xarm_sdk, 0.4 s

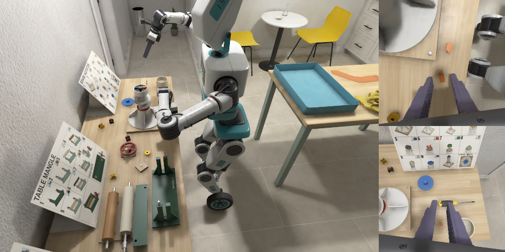R 479 -301 1110, 43 -6 -90, -14 -99 0, 21. L 351 97 837, 0 0 -100, -94 -33 0, 38. Base. Camera 269 1071 1791, -4 -72 -69, -100 5 1
right.set_servo_cartesian([478.8, -301.4, 1109.6, -179.8, -26.0, -8.1])
right.set_gripper_position(141)
left.set_servo_cartesian([351.5, 96.9, 837.0, 180.0, 0.0, -70.8])
left.set_gripper_position(250)
base.move(0.0, 0.0, 0.0)

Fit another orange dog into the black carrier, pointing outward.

right.set_servo_cartesian([478.9, -301.3, 1109.6, -179.8, -26.0, -8.1])
left.set_servo_cartesian([351.0, 100.5, 805.2, 180.0, 0.0, -67.8])
